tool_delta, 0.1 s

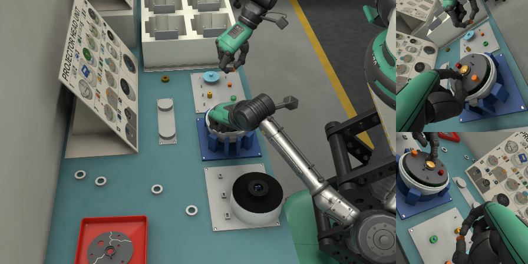R 101 777 1033, -1 100 0, -81 -1 -58, 0, tips 18 35 106, 20 57 108, 6 44 65, -10 41 58, -21 40 52. L 83 786 775, -5 100 6, 39 8 -92, 0, tips 33 -78 95, 29 -112 120, 5 -40 64, -10 -37 59, -22 -38 55. Base. Camera 1672, 0 71 71, 100 0 0

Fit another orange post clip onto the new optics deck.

R524534487501500504499t501511494i501489492m500501498r499501499l500501499 L500501511497500500500t500499500i500502501m500501501r500500500l500500500 B500500500
